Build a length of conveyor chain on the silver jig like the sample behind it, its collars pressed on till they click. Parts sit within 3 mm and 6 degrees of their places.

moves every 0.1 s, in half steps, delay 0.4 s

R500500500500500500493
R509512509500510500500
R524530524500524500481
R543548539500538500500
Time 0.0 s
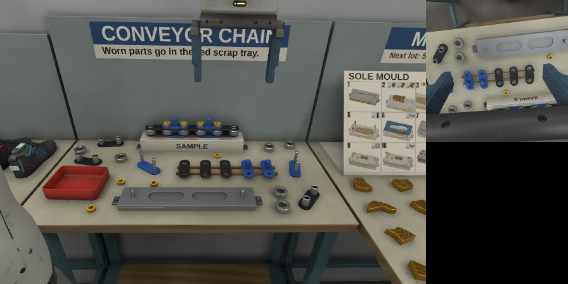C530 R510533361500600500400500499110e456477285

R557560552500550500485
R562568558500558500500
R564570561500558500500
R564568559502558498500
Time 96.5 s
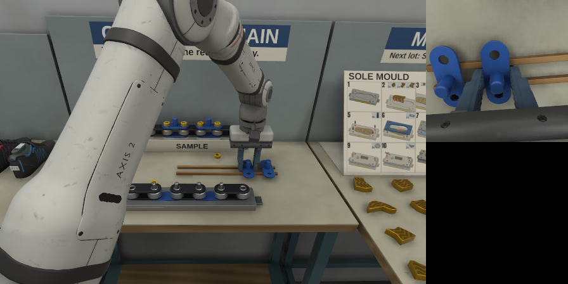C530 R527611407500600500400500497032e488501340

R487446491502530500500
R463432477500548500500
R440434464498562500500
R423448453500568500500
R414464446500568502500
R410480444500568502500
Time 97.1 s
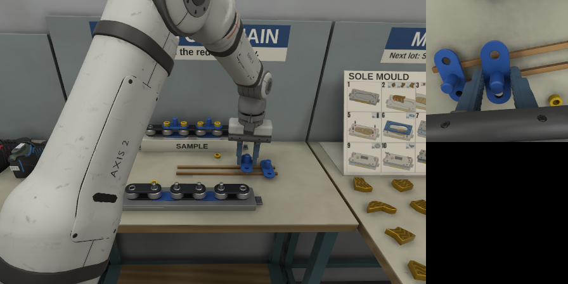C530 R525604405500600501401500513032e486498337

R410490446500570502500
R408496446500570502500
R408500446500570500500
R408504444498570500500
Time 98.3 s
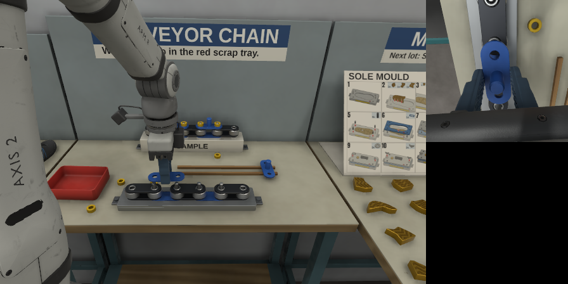C530 R474596374500600500496500600032e459479303

R502514502
R502528502500498500500
R500534500
R500528500
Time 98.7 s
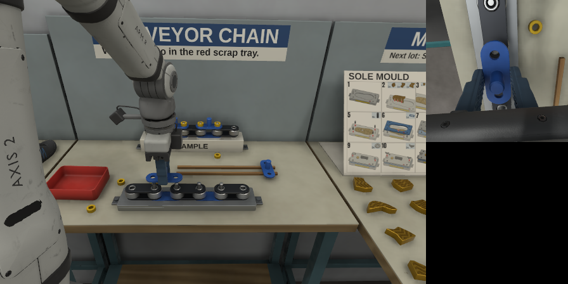C530 R473595374500600500497500600032e459479302

R500516500
hold
hold
R500498500
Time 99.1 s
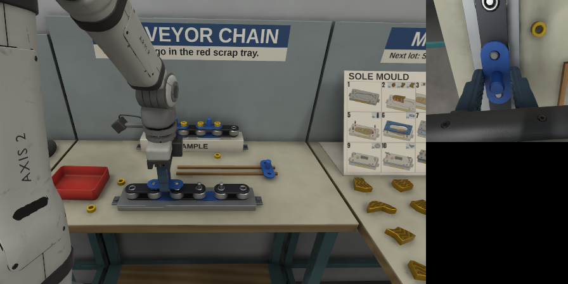C530 R474601374500600500497500600032e460480306

hold
hold
hold
R500500500500500500510
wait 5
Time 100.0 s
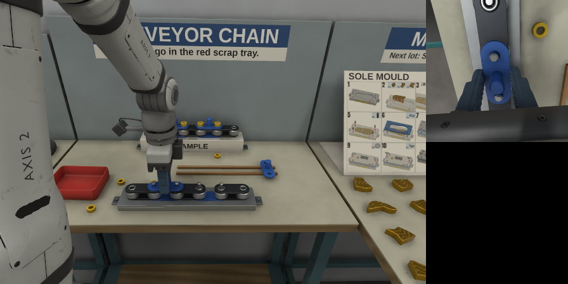C530 R474602374500600500497500600032e460480307

R500490500
R502466500500498500500
R518454505500488500500
R552462524500464500500
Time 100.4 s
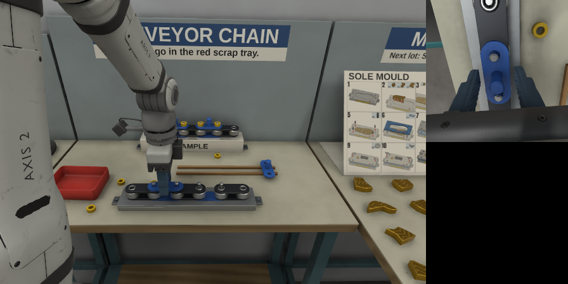C530 R474602374500600500497500600042e460480307

R583480542500444500503
R595496547498438500500
R597502545500438500507
R597506547500436500500
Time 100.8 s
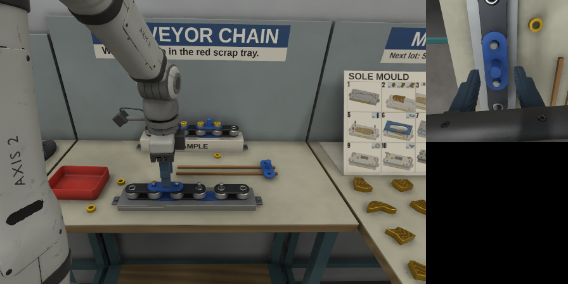C530 R476595375500600500489500599042e460479304

R597508547500436498500
R597510547500436498500
R597512547500436498500
R597514547500436498500
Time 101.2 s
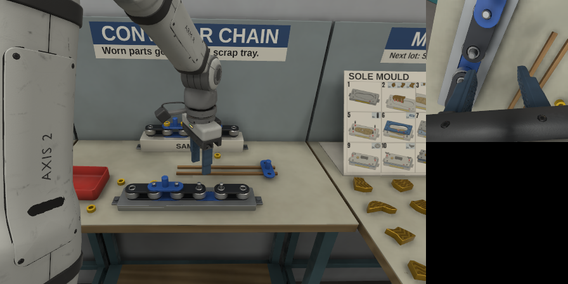C530 R494594384499600500451500587049e467482313

R595514547500438500500
R593514545500438500500
R587516540502442498500
R568514533502454498500
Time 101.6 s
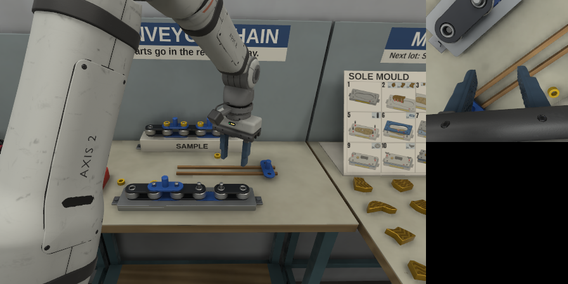C530 R515596394500600500416500554049e478489325

R545508521500470498500
R521504511500486498500
hold
hold
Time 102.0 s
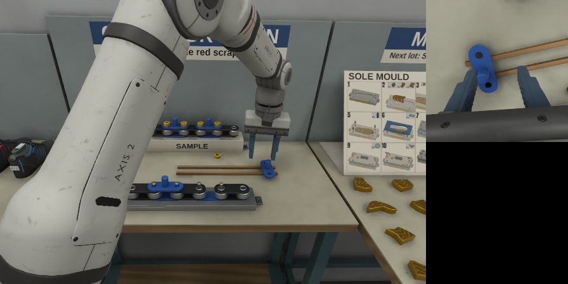C530 R538600405500600500400500507049e490499335

R498498498500500500500
hold
R500506500
R500522500
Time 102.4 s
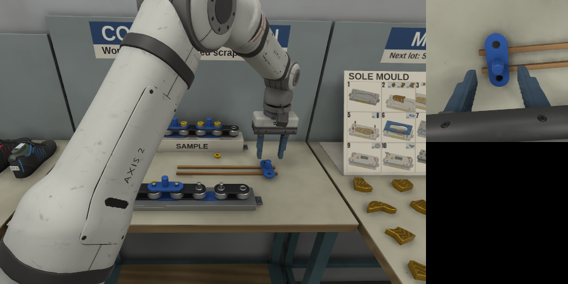C530 R542601407500600500400500497049e494503338

R498538500500498502500
R498544500
R500540500502500500479
R500524500
R500510500
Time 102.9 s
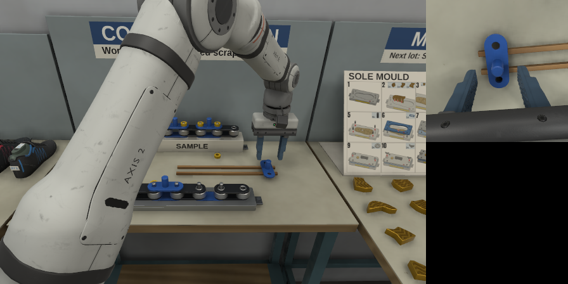C530 R542602407500600500400500497049e494503339

R500504500
hold
hold
hold
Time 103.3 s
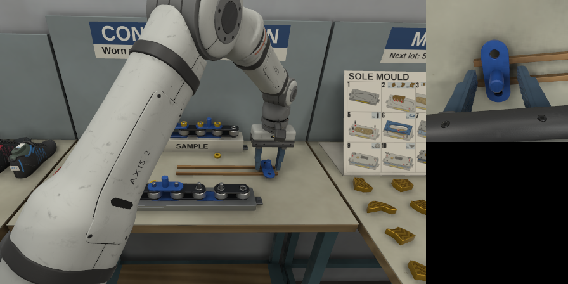C530 R541611407500600500400500497049e496506341

hold
R496476498500514500500
R492450493500530500500
R477434480500548500500
R458434467500562500500
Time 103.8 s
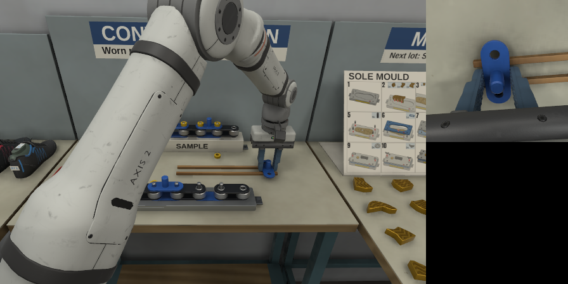C530 R541611407500600501400500497032e496506341

R443446456500568500500
R433464449498568500500
R430478445498568502500
R430486443500570502500
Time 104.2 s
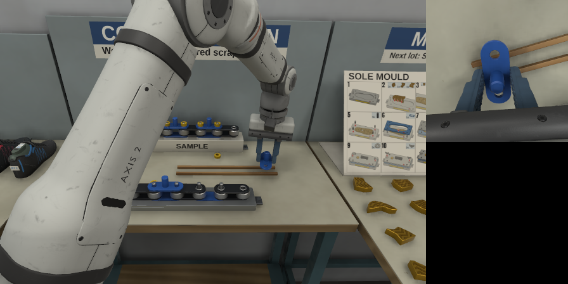C530 R538601404500600501403500524032e493501337

R428492443500570500500
R428498445500570500500
R428504445500570502500
R432506445500566502500
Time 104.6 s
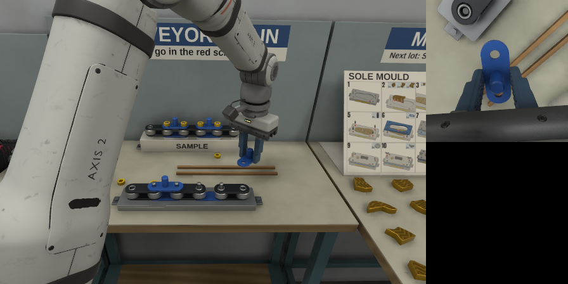C530 R525594395500600500423500564032e482491326

R443506454500554500500
R458506467500540500500
R479504483498522502500
hold
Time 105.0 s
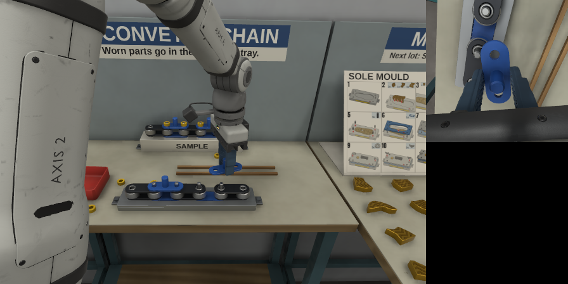C530 R508594381500600500472500596032e472484314

hold
hold
R500514500
R498528500500502500500
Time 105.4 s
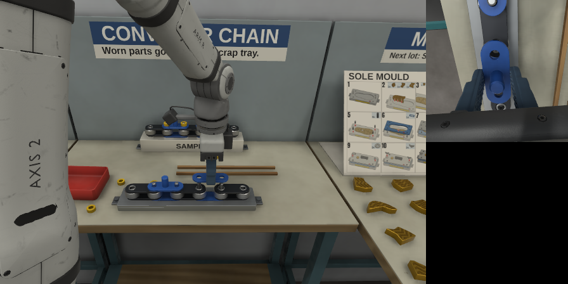C530 R500595375500600500497500600032e467481308

R498532502
R500528500
R500516500
R500504500
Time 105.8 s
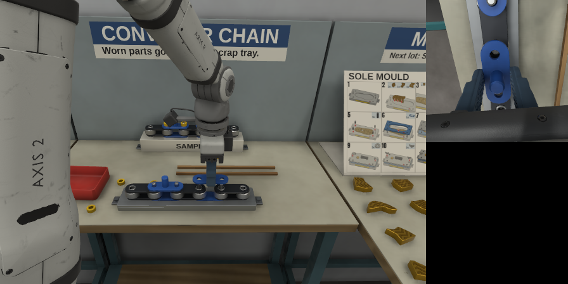C530 R501598375500600500497500600032e468481309

hold
hold
R500502500500500500510
hold
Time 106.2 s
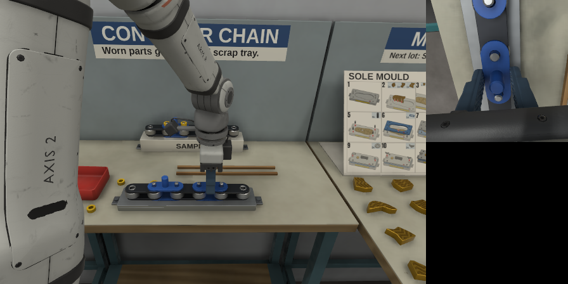C530 R500602375500600500497500600032e470482312

hold
hold
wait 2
R500484500
R500460500500498500500
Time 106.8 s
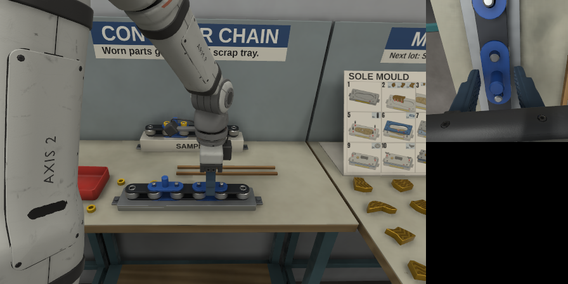C530 R500603375500600500497500600041e470483312

R481440507502484500500
R451436519500460500500
R426446529500444500497
R411466534500440500500
R405494536500438500500
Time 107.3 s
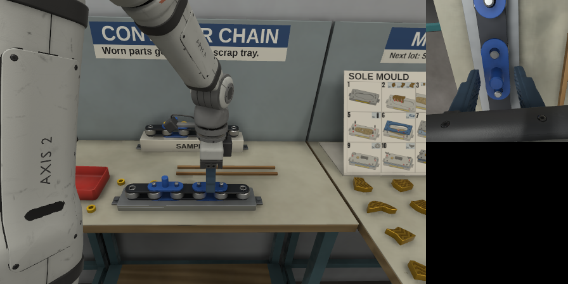C530 R500599375500600500497500600042e468482310

R405520538500438500500
R415546534500440502500
R430568527500440502500
R448574521500446502500
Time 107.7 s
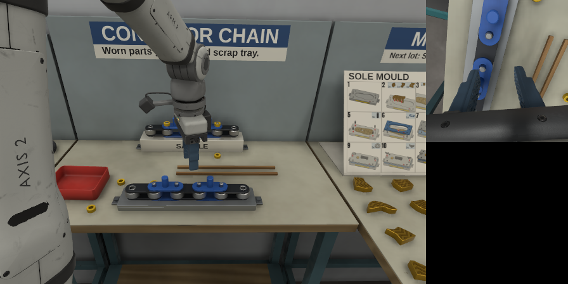C530 R486588380500600500461500592040e462480305

R465564514500458502500
R481542507500474500500
R494518502502490500500
hold
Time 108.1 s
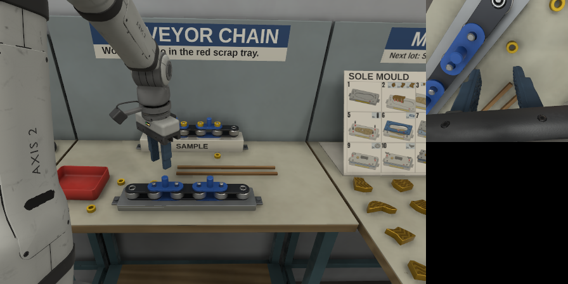C530 R469594386501600500428501569039e459482313

hold
R500498500500500500500
R500506500
R500516500
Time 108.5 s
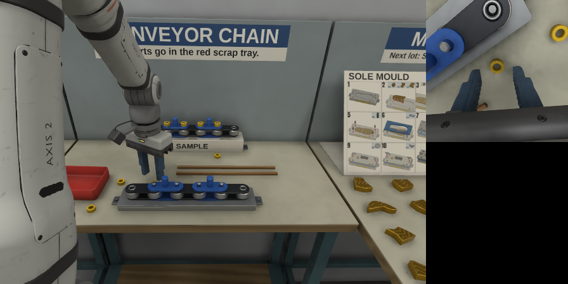C530 R463606389500600500412501547039e458484321

R500526500
R500530500
R500524500500500502462
R500516498
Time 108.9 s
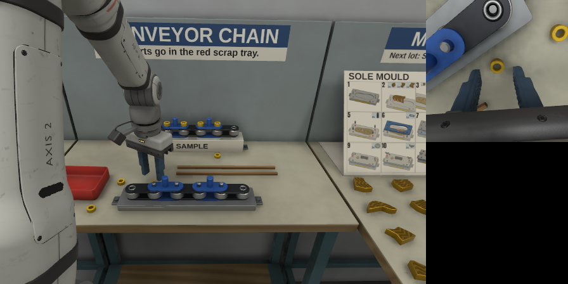C530 R463606389500600500412500547039e458484321

hold
R500502500
hold
hold
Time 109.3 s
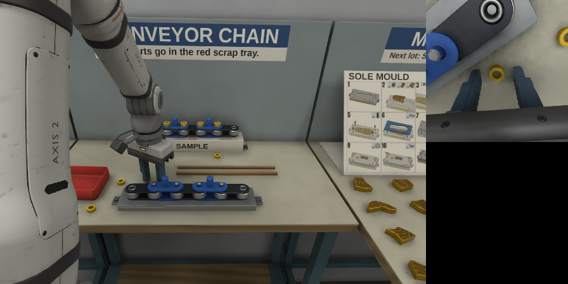C530 R463612389500600500412500547039e458486325

hold
hold
hold
R502472498500510500500
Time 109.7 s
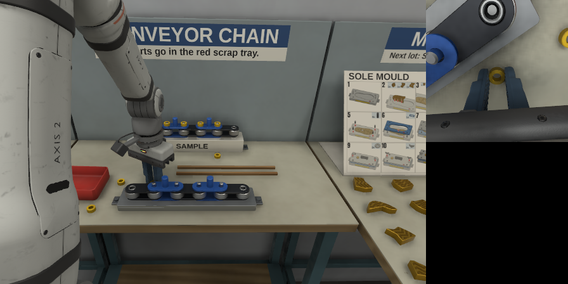C530 R463613389499600500412499547019e459486325

R506442496500522500500
R521420489500536498500
R539412483500546500500
R560424470500552500500
R581446461498552500500
R591474456498552500500
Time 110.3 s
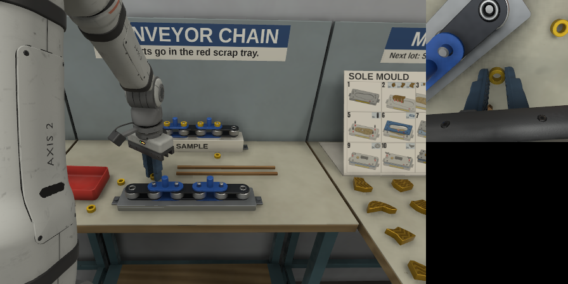C530 R464605388500600500418500557019e458484321

R593494456498550498500
R579506461500540498500
R556510474500530498500
R529508486500516498500
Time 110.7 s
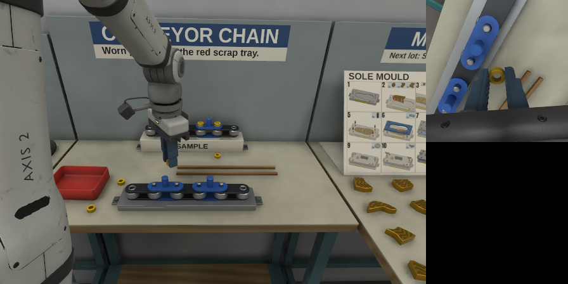C530 R476591383499600500441499581019e460480307

hold
R502500500500500500500
hold
R500502500
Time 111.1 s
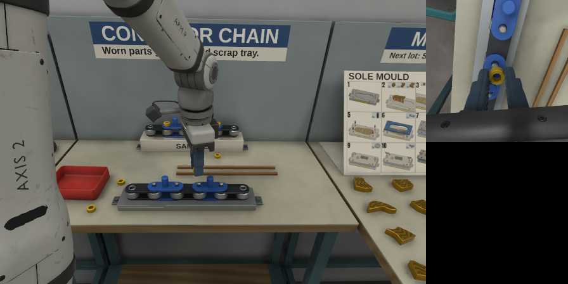C530 R493591375500600500471500596019e464480304

R498514500
R500526502
R500532502
R500530500
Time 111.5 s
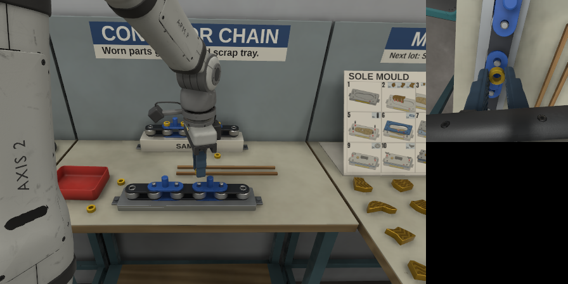C530 R494591375500600500471500596019e464480304

R500522500
R500518500
R500516500
R500520500
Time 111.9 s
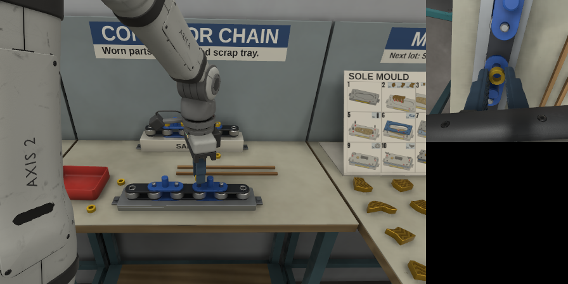C530 R494596375500600500471500596019e465480307

R500516502
R500518500
hold
hold
